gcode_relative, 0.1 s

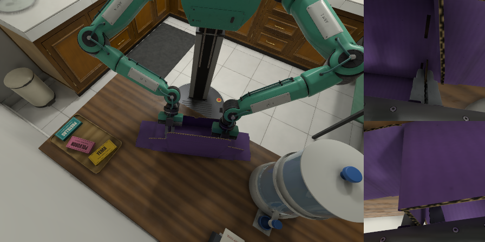R 612 -139 41, 67 2 -74, -3 100 0, 14. L 614 105 38, 39 -2 -92, 3 100 -1, 2. Base. Camera 910 -56 806, -46 -4 -89, -14 99 3

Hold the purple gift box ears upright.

T1 G91 G1 X1.0 Y-0.3 Z-0.6
T2 G91 G1 X0.0 Y0.0 Z0.0 A0.0 B0.0 C0.0 S1.1
